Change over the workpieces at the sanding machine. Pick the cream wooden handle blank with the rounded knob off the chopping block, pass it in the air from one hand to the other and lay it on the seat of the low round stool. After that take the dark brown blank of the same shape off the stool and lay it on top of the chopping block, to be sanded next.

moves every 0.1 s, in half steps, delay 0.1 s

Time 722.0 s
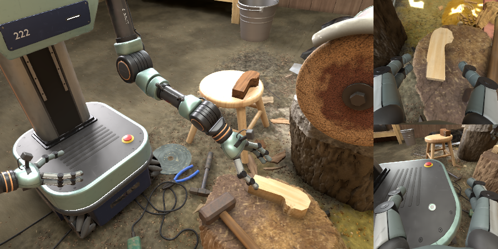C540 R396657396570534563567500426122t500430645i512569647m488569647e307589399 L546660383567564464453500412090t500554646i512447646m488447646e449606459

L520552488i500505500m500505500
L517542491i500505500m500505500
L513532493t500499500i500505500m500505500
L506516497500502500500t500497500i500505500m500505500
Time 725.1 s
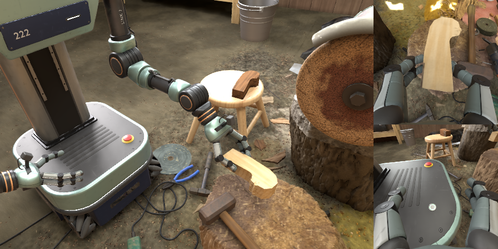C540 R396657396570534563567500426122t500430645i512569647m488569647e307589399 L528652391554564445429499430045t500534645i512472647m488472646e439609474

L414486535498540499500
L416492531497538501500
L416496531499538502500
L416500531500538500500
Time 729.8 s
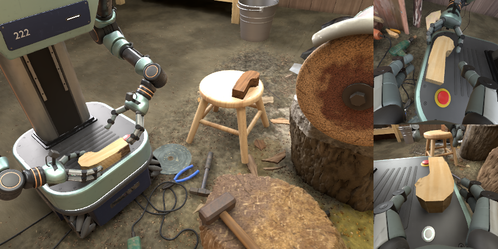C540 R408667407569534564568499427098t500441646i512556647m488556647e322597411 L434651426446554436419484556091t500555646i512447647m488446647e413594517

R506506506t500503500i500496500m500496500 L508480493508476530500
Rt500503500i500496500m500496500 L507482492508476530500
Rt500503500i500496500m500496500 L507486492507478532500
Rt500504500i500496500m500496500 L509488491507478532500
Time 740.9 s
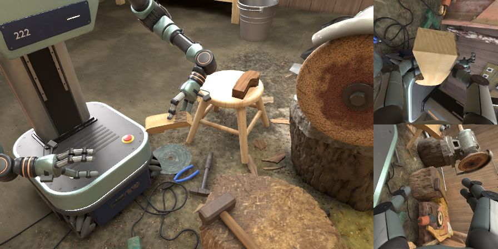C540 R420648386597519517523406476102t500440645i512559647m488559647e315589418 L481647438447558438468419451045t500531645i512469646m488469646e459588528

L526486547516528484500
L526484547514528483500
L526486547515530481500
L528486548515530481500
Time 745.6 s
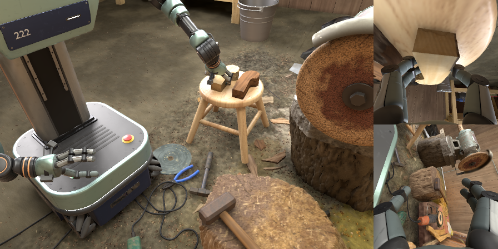C540 R420648386597519517523406476102t500440645i512559647m488559647e315589418 L530657515528582550412501548045t500531645i512469646m488470646e469570540

hold
L500498500t500487497i500510498m500511498
L500496500t500499500i500501500m500501500
Lt500501500i500499500m500499500
L498490499t500502500i500497500m500497500
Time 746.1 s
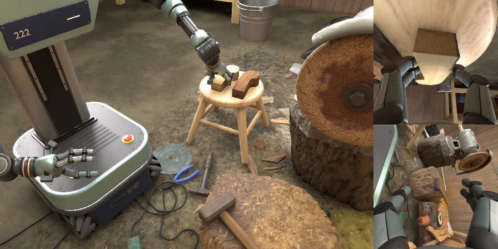C540 R420648386597519517523406476102t500440645i512559647m488559647e315589418 L530657515528582549412501548046t500532645i512469646m488469647e469570540

L496470495t500503500i500496500m500496500
L496446486t500508500i500492500m500492500
L504432472499500497500t500515500i500485500m500485500
L519428462498500495500t500516500i500484501m500484500
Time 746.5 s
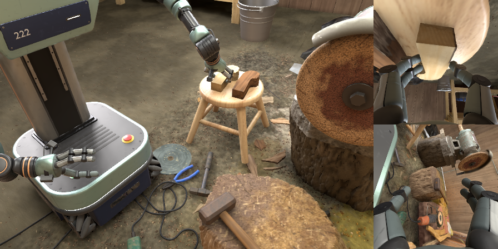C540 R420648386597519517523406476102t500440645i512559647m488559647e315589418 L529651514528582549412501548055t500537646i512464646m488465647e474562541

L541444463493498492500i500489500
L558466466490498490500
L564482472490498490500
L559490476491500491500i500499500
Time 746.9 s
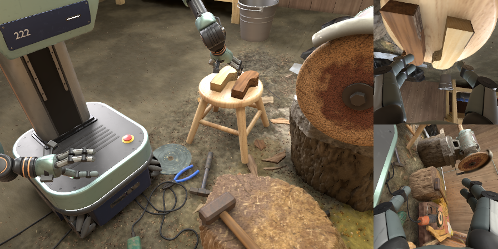C540 R420648386597519517523406476102t500440645i512559647m488559647e315589418 L537640506533583546412508547085t500552646i512449647m488450647e484552540

L550494480491500491500
L541496484493500492500
L524498490
hold
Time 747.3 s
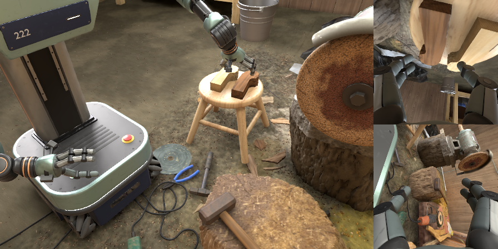C540 R420648386597519517523406476102t500440645i512559647m488559647e315589418 L548638502537583541413516546087t500552646i512448647m488449647e482561537

hold
hold
hold
L503516504t500495500i500504500m500504500
L505536507i500505500
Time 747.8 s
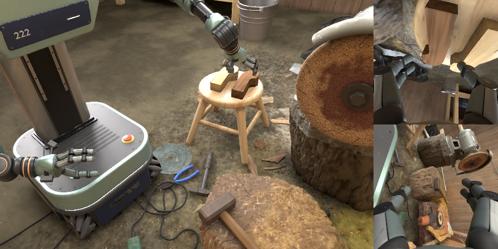C540 R420648386597519517523406476102t500440645i512559647m488559647e315589418 L549639502538583541413517546087t500552646i512448647m488449647e482563537

L507548508t500495500i500505500m500504500
L507548508i500505500m500505500
L505544507i500505500
L503536506t500499500i500505500m500505500
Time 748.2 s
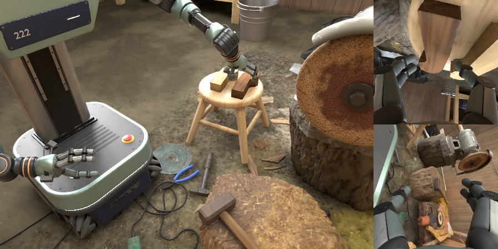C540 R420648386597519517523406476102t500440645i512559647m488559647e315589418 L551648503538583541413517546077t500547646i512454647m488453647e476574533

L503530506499500497500t500498500i500505500m500505500
L504522505t500497500i500505500m500505500
L502510501t500496500i500505500m500505500
Lt500496500i500505500m500505500
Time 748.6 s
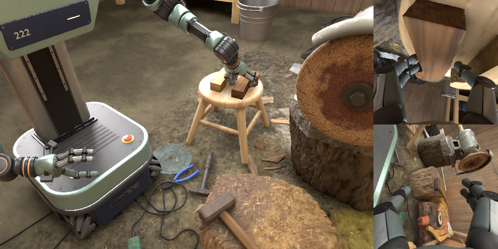C540 R420648386597519517523406476102t500440645i512559647m488559647e315589418 L552655505538583541413518546069t500546646i512459647m488459647e473580530

Lt500495500i500505500m500505500
Lt500495500i500505500m500505500
Lt500495500i500505500m500505500
Lt500495500i500505500m500505500
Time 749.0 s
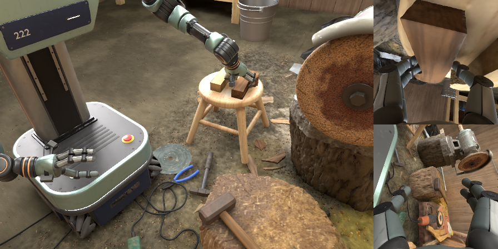C540 R420648386597519517523406476102t500440645i512559647m488559647e315589418 L552655505539583541413518546058t500540646i512465647m488465647e473580529

Lt500495500i500505500m500505500
Lt500495500i500505500m500505500
Lt500495500i500505500m500500499
Lt500500499i500505500m500499500
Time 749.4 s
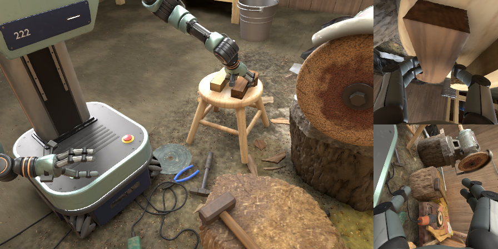C540 R420648386597519517523406476102t500440645i512559647m488559647e315589418 L552655505539583541413518546048t500535646i512470647m488469647e473580530

Lt500491498i500506498m500508498
Lt500481495i500514496m500516497
Lt500473492i500519494m500520495
L500498500
L500492500t500474492i500520494m500520495
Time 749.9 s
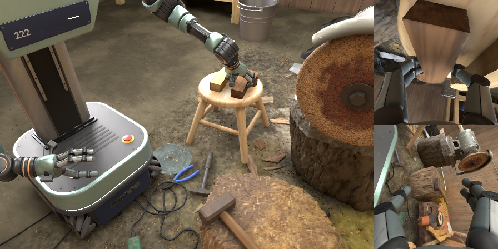C540 R420648386597519517523406476102t500440645i512559647m488559647e315589418 L552655505539583541413518546044t500533645i512472646m488471646e473580530

L501466503
L500438500
L499428477500508500500
L499438449497518501500
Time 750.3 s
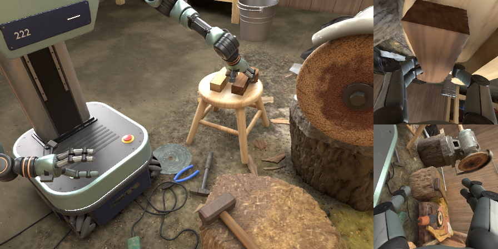C540 R420648386597519517523406476102t500440645i512559647m488559647e315589418 L552649505539583541413518546043t500532645i512472646m488471647e476574533

L501460425495528502500
L502486410493532501500
L501502395493536501500
L502512394493536501500
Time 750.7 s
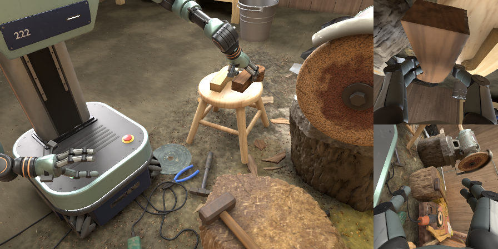C540 R420648386597519517523406476102t500440645i512559647m488559647e315589418 L553641490545584530423519560043t500532645i512472646m488471647e478573532

L502518394494536499500
L502520394495534497500
L501522393495534497500
L501522393497532498500
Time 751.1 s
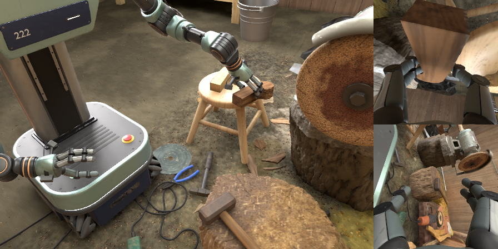C540 R420648386597519517523406476102t500440645i512559647m488559647e315589418 L554645467550585514441522577043t500532645i512472646m488471647e471591517

L500524394498532499500
L499524392498532499500
L499524392499532497500
L499522396500530496500
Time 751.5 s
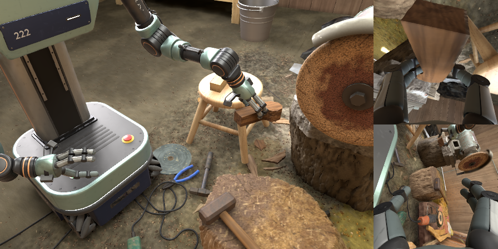C540 R420648386597519517523406476102t500440645i512559647m488559647e315589418 L554651443553585500461524589043t500532645i512472646m488471647e465602497

L500522394502530497500
L501522393502530497500
L502520394502530497500
L501520393502530497500
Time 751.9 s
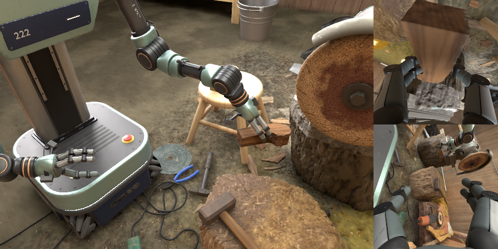C540 R420648386597519517523406476102t500440645i512559647m488559647e315589418 L555656421553584490482523596043t500532645i512472646m488471647e463606478

L500520394502530497500
L500520394502530497500
L498518401502530497500
L497514411503526495500
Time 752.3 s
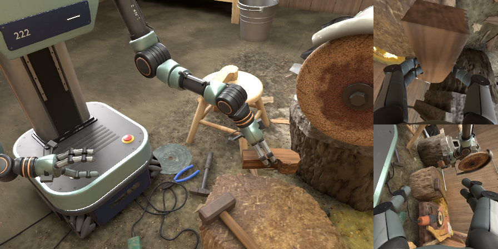C540 R420648386597519517523406476102t500440645i512559647m488559647e315589418 L556661397552583480504521598043t500532645i512472646m488471647e465603460

L497512420503524495500
L497510432502522497500
L496510445501518498500
L496506454501514498500
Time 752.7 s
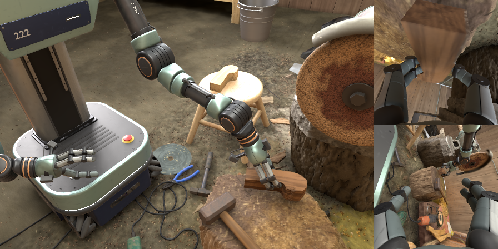C540 R420648386597519517523406476102t500440645i512559647m488559647e315589418 L555665380550582472523518596043t500532645i512472646m488471647e470597448

L494502474501508498500
L498498492
hold
hold
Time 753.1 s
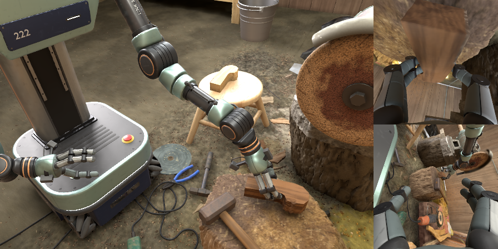C540 R420648386597519517523406476102t500440645i512559647m488559647e315589418 L555666373549582470529517594043t500532645i512472646m488471647e472594443

hold
hold
L501498503
hold
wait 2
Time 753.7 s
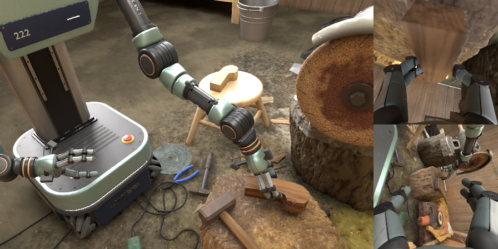C540 R420648386597519517523406476102t500440645i512559647m488559647e315589418 L555666373549582470529517594043t500532645i512472646m488471647e472594444

L500510500
L500522500501502498500
L500526500
L501524498499502497500
L501518498
